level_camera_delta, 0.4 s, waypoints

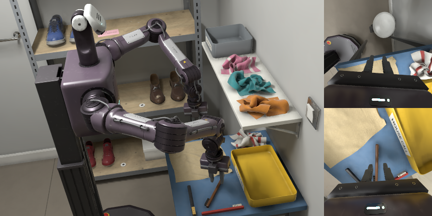R 122 1146 1110, 7 100 0, 93 -7 -36, 30. L 75 1137 1476, 10 100 1, 98 -9 -15, 25. Base. Camera 1207, -5 57 82, 100 9 0

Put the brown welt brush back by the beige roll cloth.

R492511488500509506500 L450498524502556509500 B500500500
